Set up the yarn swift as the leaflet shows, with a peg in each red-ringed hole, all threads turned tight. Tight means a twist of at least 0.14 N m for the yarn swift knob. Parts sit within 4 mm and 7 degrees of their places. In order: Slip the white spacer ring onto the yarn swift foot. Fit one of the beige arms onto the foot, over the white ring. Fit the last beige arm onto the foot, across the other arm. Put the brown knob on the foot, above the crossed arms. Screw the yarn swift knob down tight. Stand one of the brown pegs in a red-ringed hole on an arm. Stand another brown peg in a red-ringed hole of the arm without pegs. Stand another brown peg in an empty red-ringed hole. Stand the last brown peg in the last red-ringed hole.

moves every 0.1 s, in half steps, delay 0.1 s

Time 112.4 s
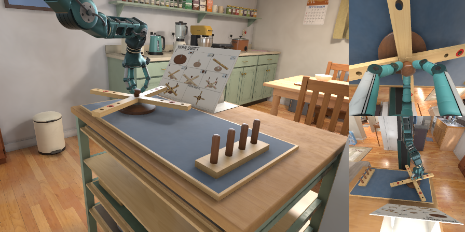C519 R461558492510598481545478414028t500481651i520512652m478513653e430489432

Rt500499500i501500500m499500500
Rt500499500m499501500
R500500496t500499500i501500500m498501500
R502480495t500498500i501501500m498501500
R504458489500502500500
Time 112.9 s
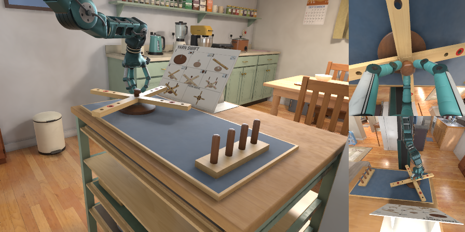C519 R461557492510597480545478413034t500478652i522513652m476514653e430489432

R517446465501506502500t500500499
R531452434503510501500t500500499
R540464412504514503500t500497501m501500500
R542476402505516502500m501499499
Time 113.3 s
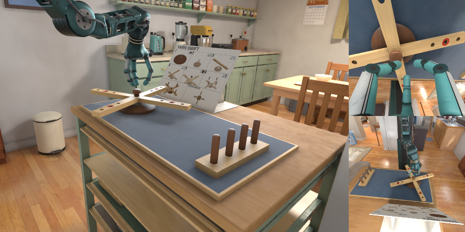C519 R466548483509598481540479411036t500477651i523513652m475514653e430494426

R545486399505518502500t500497501
R543490400505518502500i501500500
R543494400504518503500
R542496398505518502500t500499500
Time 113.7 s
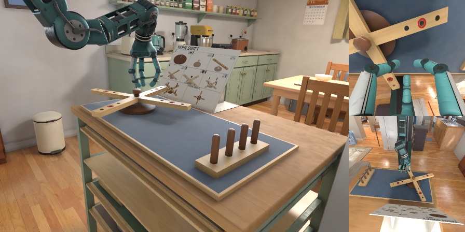C519 R474544463505599485529485406037t500473652i523513652m476514652e430501412

R542498398505520502500
R542500398505520502500
R545502399507522501500
R547504400507522501500
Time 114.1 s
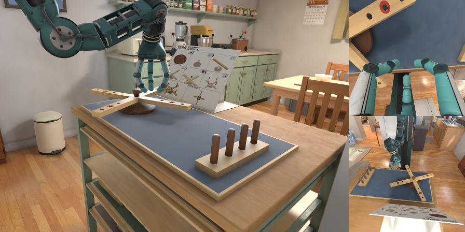C519 R483544442502599490516489402038t500473652i523514652m476514652e430505400

R548504402507522501500
R551504403507522501500
R552508404507522501500
R552508409506520499500
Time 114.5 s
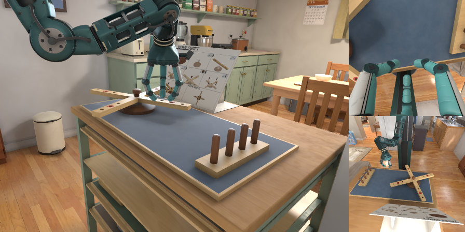C519 R493545421500600496500496400038t500473652i523514652m476514652e432506391

R545506423505518497500
R538504440504514498500
R521504465
R507502488500502500500
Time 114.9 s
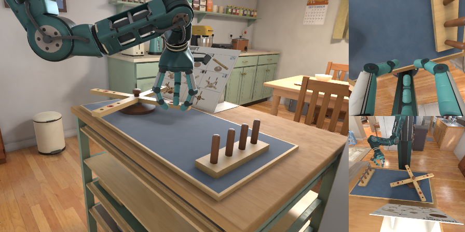C519 R502546406500600500488500401038t500473652i523514652m476514652e436505384

hold
hold
hold
B501500500
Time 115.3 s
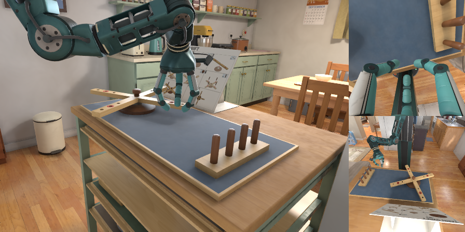C519 R502547406500600500488500401038t500473652i524514652m476514652e436505384

B510500498
B525500494
B539499488
R509506509 B545499483
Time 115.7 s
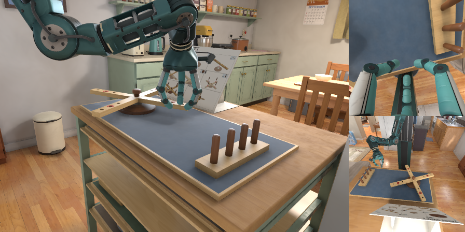C519 R506546409500600500488500401038t500473652i523514652m476514652e439505387

B542499485
B529499490
hold
hold
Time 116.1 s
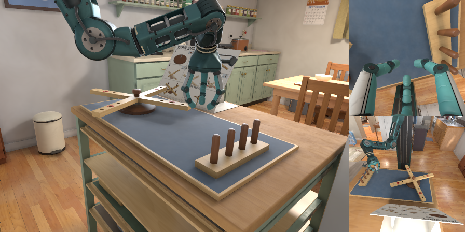C519 R522548416499600499485499401038t500473652i524514652m476514652e453505395

hold
hold
hold
hold
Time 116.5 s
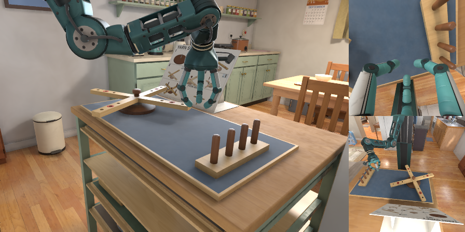C519 R518546414500600500484500401038t500473652i524514652m476514652e453505395

hold
hold
hold
hold
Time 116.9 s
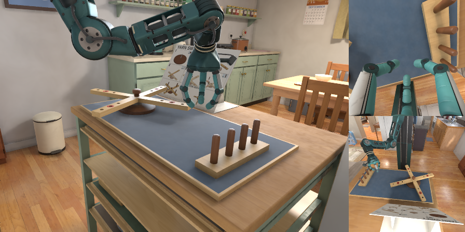C519 R520547415500600500485500401038t500473652i524514652m476514652e453505395

R511490486500504500500 B500500500
R525482467500506500500
R542488438500512500500
R551502415500514500500
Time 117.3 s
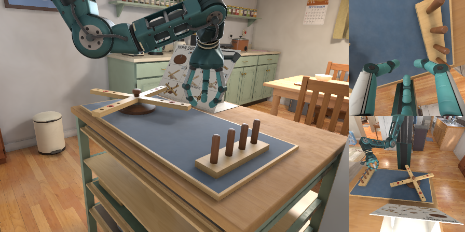C519 R523544410500600500482500402038t500473652i523514652m476514652e455504394

R557512405500516500500
R554516409500516500500
R544518428499514498500
R531514452499510498500
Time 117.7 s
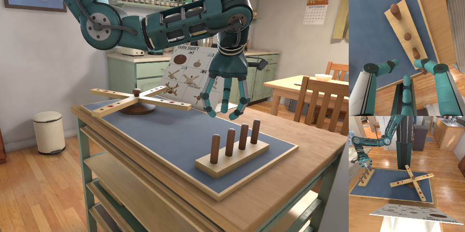C519 R533547392499600500471500404038t500473652i524514652m476514652e463498386

R517508476
R506502490
hold
hold
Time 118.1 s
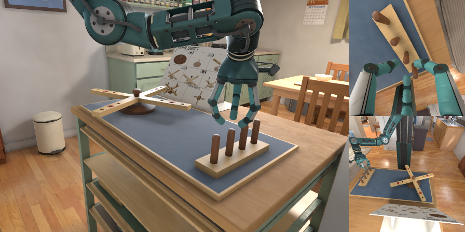C519 R537548387500600500468500405038t500473652i524514652m476514652e466496383

hold
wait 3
R499500503
hold
hold
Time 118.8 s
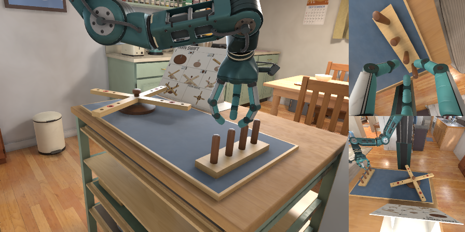C519 R537548387500600500468500405038t500473652i524514652m476514652e466496383

hold
R503506501
R504512503
R505520504
R504528503
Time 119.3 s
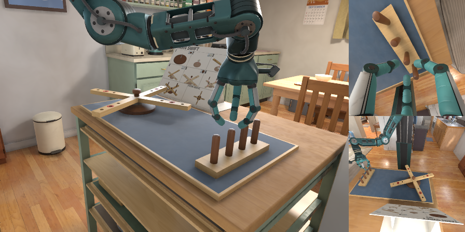C519 R537550387500600500468500405038t500473652i524514652m476514652e467495383

R503534501
R500536500
R500530500
R500520500
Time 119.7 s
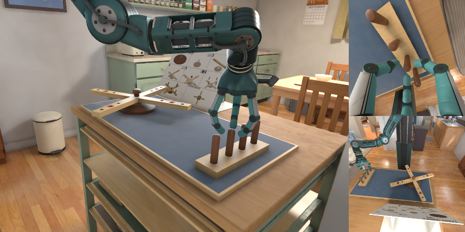C519 R538556388500600500468500405038t500473652i524514652m476514652e467495383

R500510500
hold
hold
hold
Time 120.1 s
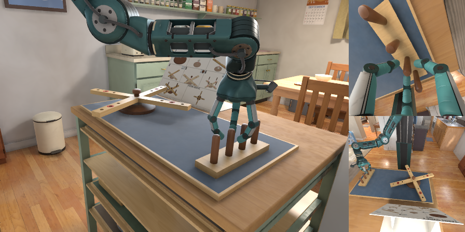C519 R538559388500600500468500405038t500473652i524514652m476514652e467495383

Rt500505500i496498500m504498500
hold
Rt500505500i496498500m504498500
Rt500505500i496498500m504498500
Rt500505500i496498500m504498500
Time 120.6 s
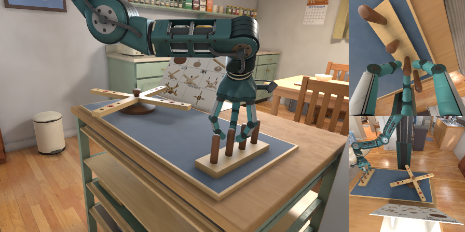C519 R538559388500600500468500405028t500478652i520511652m480511652e467495383

Rt500505500i496498500m504498500
Rt500505500i496498500m504498500
Rt500505500i496498500m504498500
Rt500505500i496497500m504498500
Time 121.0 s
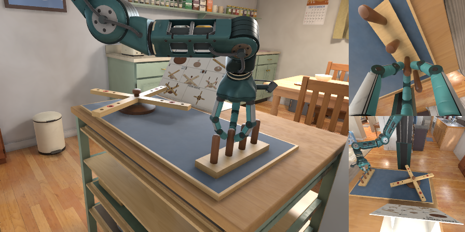C519 R538559388500600500468500405018t500485652i515509653m484509652e467495383

R500496500t500504498i494497497m505497497
R498476501t500513492i482490489m518490489
R494456505500498500500t500522486i472484479m528484479
R470450529500496500500t500524484i469482475m530482476
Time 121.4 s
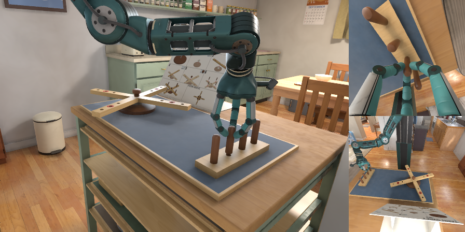C519 R537556388500600500468500405013t500487652i513508652m486508652e467495383

R444460556501492502500t500523485i470483476m530483477
R427472576501490502500t500523486
R423478581500488500500i470483477
R423482581500490500500
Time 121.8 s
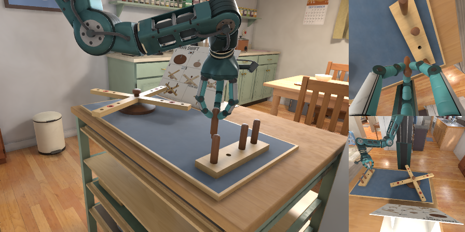C519 R526548399500600500473500404012t500488651i513508652m487508651e458501388

R423484581501490502500
R424486580501490502500
R422488579501488502500
R423488581501488502500
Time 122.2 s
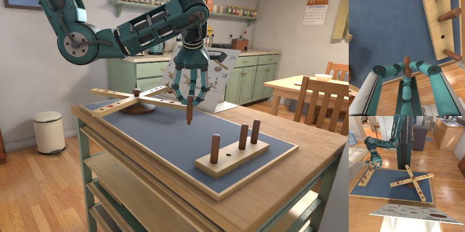C519 R510545416500600500481500402012t500488651i513508652m487508651e446508394

R423488581501490502500
R423488581500490500500
R422490579500488500500
R423490578501488502500
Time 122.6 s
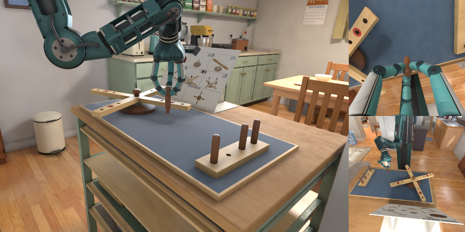C519 R494542433501600500489500401012t500488651i513508652m487508651e435511398

R423490581501490502500
R424490580501490502500
R423492581501490502500
R423492581503488501500
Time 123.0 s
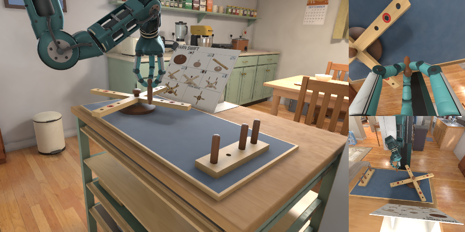C519 R478540449500600499496499400012t500488651i513508652m487508651e428512401

R423492581502488499500
R422492579501490502500
R423492581501490502500
R423494581501488502500
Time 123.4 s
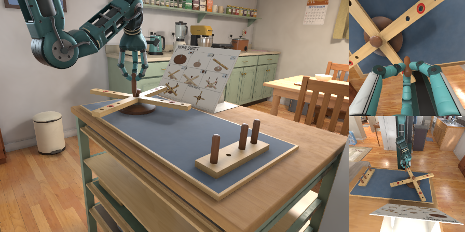C519 R462539466500600499504499400012t500488651i513508652m487508651e425512404

R423494581502488499500
R423494581502490499500
R423496581501490502500
R423496581501488502500
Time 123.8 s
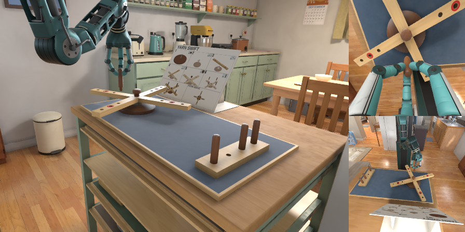C519 R446538483501600500512499401012t500488651i513508652m487508651e424511411

R423498581501488502500
R423500578503490501500
R428504574503490501500
R441506560502492499500
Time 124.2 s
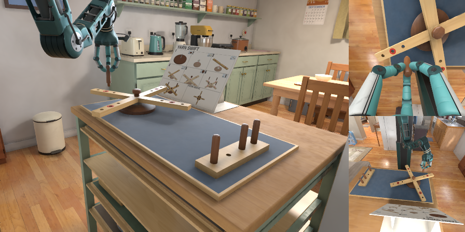C519 R430538499500600500520500402012t500488651i513508652m487508651e422508422

R458508544500494500500
R476510524t500522486i469484476
R491510509
R498506501i469484476
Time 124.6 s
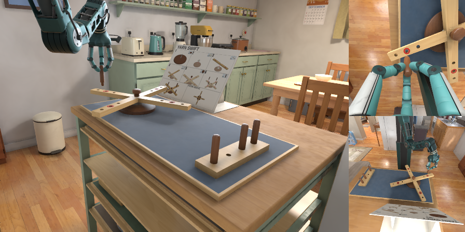C519 R422540507500600499523499403012t500488651i513507652m487508651e419506429

R499504498i469484476
R498504496i469484476m530484477
R499504498i469484476m530484477
Ri469484476m530484477
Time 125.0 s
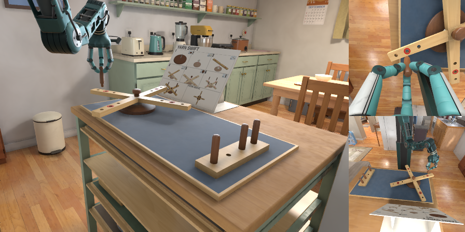C519 R422541507500600500523500403012t500488651i513507652m487508651e419506428

Ri469484476m530484477
Ri469484476m530484477
Rt500522487i469484476m530484477
R502502499i469484476m530484477
R509508504i469484476m530484477
R515516512i469484476m530484477
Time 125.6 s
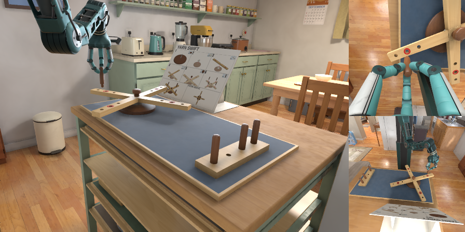C519 R422541507500600500523500403012t500488651i513507652m487508651e419506428

R515520512i469484476m530484477
R511522508i469484476m530484477
R504518503i469484476m530484477
R500516500i469484476m530484477
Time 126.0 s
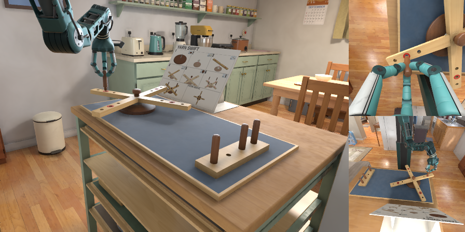C519 R425545509500600499523499403012t500488651i513507652m487508651e420505429

R495518503i469484476m530484477
R493520504i469484476m530484477
R495524503i469484476m530484477
R496526500i469484476m530484477
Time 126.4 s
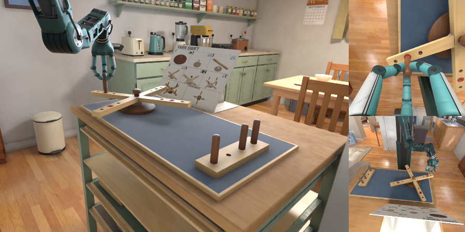C519 R424549510500600500523500403012t500488651i513507651m487508651e420506429

R497528499i469484477m530484477
R499528498500492500500i470485477m530484477
R501522497500456500500i470485477m530484477
R501516497498418501500i470485477m530484477
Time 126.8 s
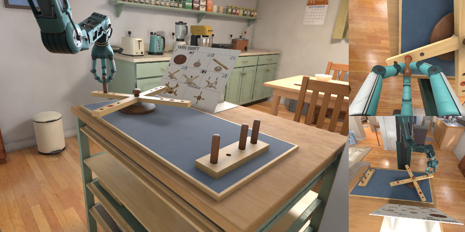C519 R424552510501600501528500404012t500488651i513507651m487508651e420506428

R502512499498396501500i470485478m530484478
R502514499498392501500i470485478m530484478
R502514499498394501500i470485478m530484478
R502510499498404501500i470485478m530484478
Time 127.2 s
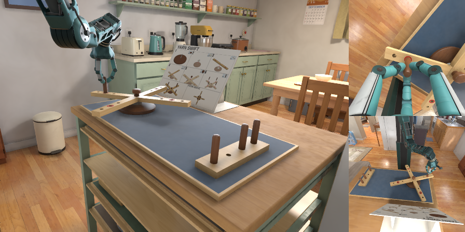C519 R423552510501600501583500445012t500488651i513507651m487508651e424502434

R504502498499438503500i470485478m530484478
R505494497499474503500i470485478m530484478
R505490497i469485477m530484478
R505488497500498500500t500522486i469485477m530484478
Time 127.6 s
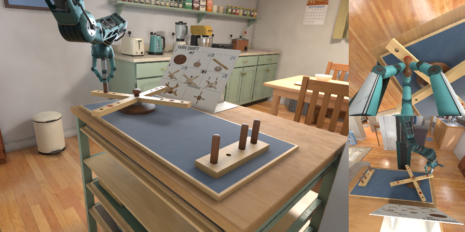C519 R424551509500600500598500478012t500488651i513507651m487508651e426498441

Ri469485477m530484477
Ri469485477m530484477
Ri469485477m530484477
Ri469485477m530484477
Rt500517490i476488484m524487484
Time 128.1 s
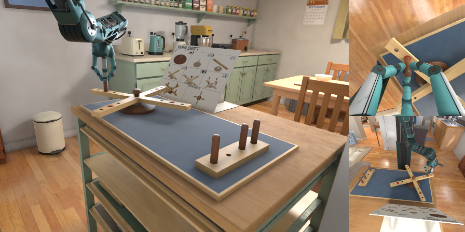C519 R424550509500600501598500478012t500488651i513507651m487508651e427498441

Rt500506497i491496496m509495496
Rt500499500i501500500m499500500
Rt500499500
R502496499t500499500i501501500m499501500
R502476499t500498499i501501499m499501499
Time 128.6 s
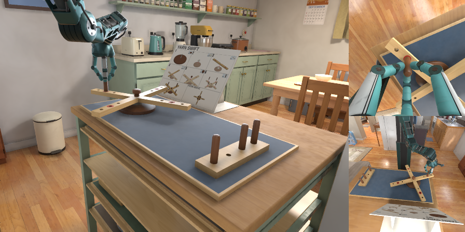C519 R424550509500600500598500478016t500485652i515509652m485509652e426498441

R508454498500502500500t500493500i504503500m495503500
R531440491500510500500t500489500i508505500m491505500
R561440479498518501500t500491501i507504501m493504501
R586452471498524501500
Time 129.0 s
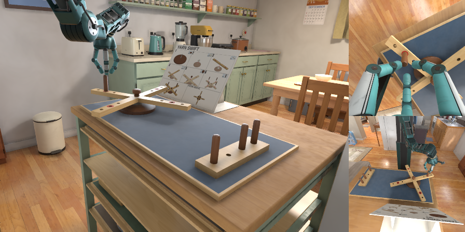C519 R428541508500600501597500474031t500476652i520512652m479512652e428498441

R600468466500528500500t500498501
R603482460500532500500
R603488455500532500500
R601492452499532498500
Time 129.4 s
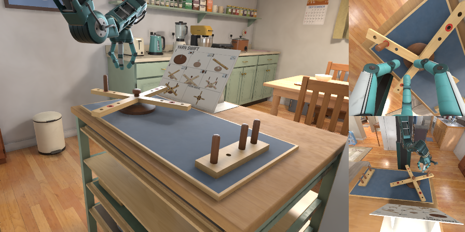C519 R449534500499600501589501455037t500473653i523513652m477514652e436498437

R600494450499532498500
R599498448497532499500
R598500445500532500500
R596502441500532500500
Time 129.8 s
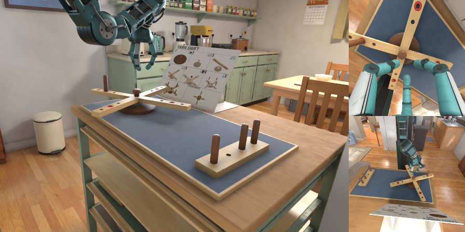C519 R469533490499600500577501436037t500473653i523513652m477514652e444499431

R593504440499532498500
R591506437499532498500
R589506433499532498500
R586508431500532500500
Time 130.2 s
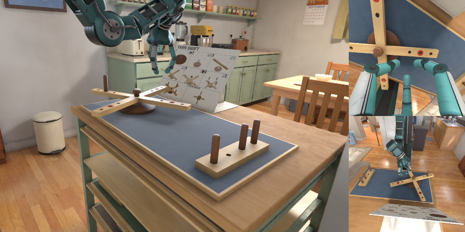C519 R489534477499600501560501420037t500473653i523513652m477514652e451499424

R585508429500532500500
R584510427500532500500
R582510424499532498500
R578512421499530498500
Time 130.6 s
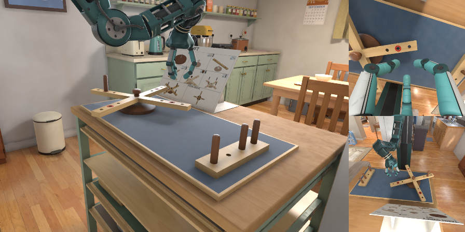C519 R506536462499600501540501408037t500473653i523513652m477514652e457498417

R575512418499530498500
R572512417499530498500
R568512415500530500500
R568514413500528500500
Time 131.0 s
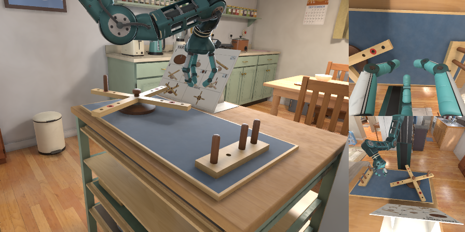C519 R521539445500600501519501402037t500473653i523513652m477514652e463497409

R566514410499528498500
R562514407499528498500
R558516407498528501500
R555518406498528501500
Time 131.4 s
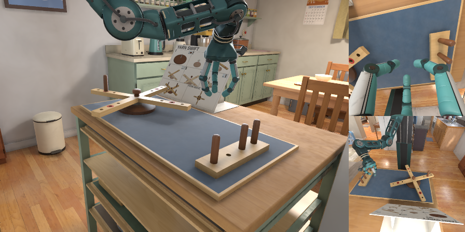C519 R535542426499600501499501400037t500473653i523513652m477514652e469494401

R551518403499526498500
R547520404499526498500
R543520410499524498500
R531522430499518498500
